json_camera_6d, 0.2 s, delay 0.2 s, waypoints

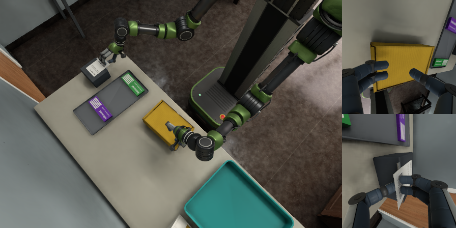R -383 -286 1225, -66 73 20, -30 -1 -95, 1, tips 0 -9 129, 12 9 131, -12 9 130. L 11 96 1037, -34 5 94, -65 -73 -19, 39, tips 0 29 129, 12 -28 131, -12 -28 131. Base. Camera 1943, 2 -33 -94
{"right": {"position": [-0.383, -0.286, 1.225], "rotation": [0.690, 0.688, -0.225, -0.301, -0.010, -0.954], "gripper": 0.001, "thumb": [0.000, -0.009, 0.129], "index": [0.012, 0.009, 0.131], "middle": [-0.012, 0.009, 0.130]}, "left": {"position": [0.011, 0.096, 1.037], "rotation": [-0.677, 0.680, -0.281, -0.654, -0.731, -0.194], "gripper": 0.039, "thumb": [0.000, 0.029, 0.129], "index": [0.012, -0.028, 0.131], "middle": [-0.012, -0.028, 0.131]}, "base": [0.000, 0.000, 0.000]}

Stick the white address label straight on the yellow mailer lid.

{"right": {"position": [-0.384, -0.285, 1.227], "rotation": [0.690, 0.687, -0.226, -0.298, -0.015, -0.955], "gripper": 0.000, "thumb": [0.000, 0.008, 0.116], "index": [0.012, -0.008, 0.119], "middle": [-0.012, -0.008, 0.120]}, "left": {"position": [0.011, 0.096, 1.037], "rotation": [-0.675, 0.682, -0.280, -0.655, -0.729, -0.196], "gripper": 0.039, "thumb": [0.000, 0.029, 0.129], "index": [0.012, -0.028, 0.130], "middle": [-0.012, -0.028, 0.130]}, "base": [0.000, 0.000, 0.000]}
